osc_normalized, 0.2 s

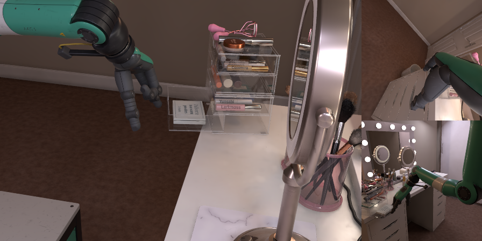R 525 17 33, 31 -5 -95, 15 99 0, 75, tips 22 -7 154, 22 122 155, 8 54 93. Camera 757 -874 469, -15 88 -45, 98 19 5

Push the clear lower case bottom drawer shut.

[0.036, 0.006, -0.005, 0.000, 0.000, 0.000, -0.41, 0.000, -0.042, -0.010, 0.000, 0.037, -0.012, 0.000, 0.000, 0.000]
